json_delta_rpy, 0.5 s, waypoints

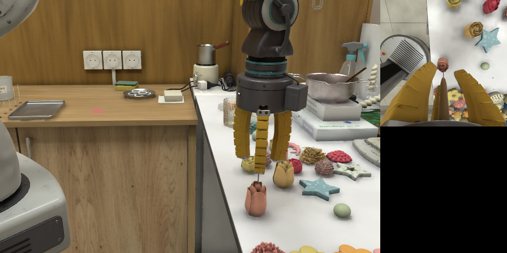R 437 -213 103, 1 -1 -100, 87 -49 1, 45. Camera -61 -494 360, 71 62 -33, 66 -75 1

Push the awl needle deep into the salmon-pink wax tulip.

{"arm": {"position": {"x": -2.2, "y": 1.8, "z": -15.8}, "rotation": {"roll": 0.5, "pitch": 0.4, "yaw": 0.0}, "grip": 0.43}}
